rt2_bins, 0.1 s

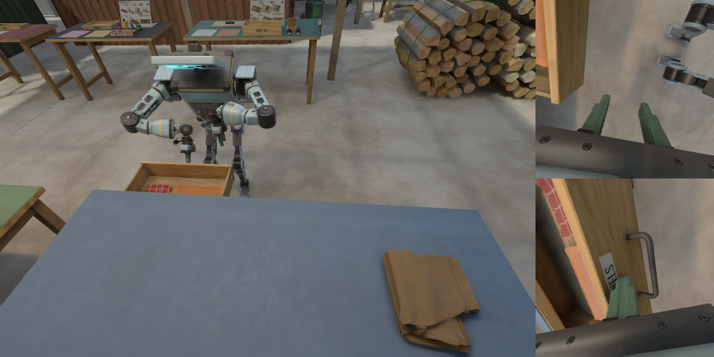R 446 -97 735, 56 0 -83, -83 0 -56, 0. L 327 108 824, 6 8 -99, -100 0 -6, 44. Base. Camera 1501 522 1736, -69 -9 -72, -9 100 -4

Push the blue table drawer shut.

0 139 128 128 128 121 128 254 128 128 128 128 128 128 153 128 128 128
